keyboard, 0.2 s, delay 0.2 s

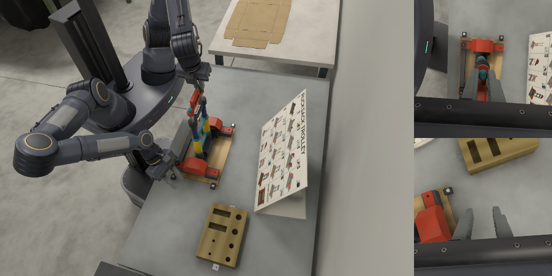R -206 943 505, 40 88 -26, -54 0 -84, 31. L -100 734 787, 8 97 24, 95 0 -30, 14. Base. Camera 1095, -8 80 59, 100 10 0

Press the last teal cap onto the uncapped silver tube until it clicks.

L> a1 f8 x14
